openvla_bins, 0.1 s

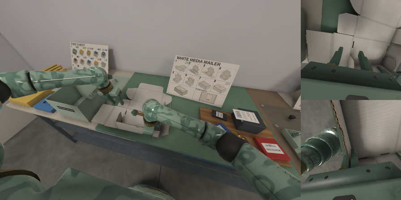R -10 178 555, -9 67 73, 19 -71 68, 3. L -197 17 608, 20 60 78, 96 4 -28, 48. Base. Head 14 46. Camera 1421, 0 -70 -72

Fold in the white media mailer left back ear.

129 127 127 130 125 131 0 123 122 144 132 132 121 139 128 128 128 128 128
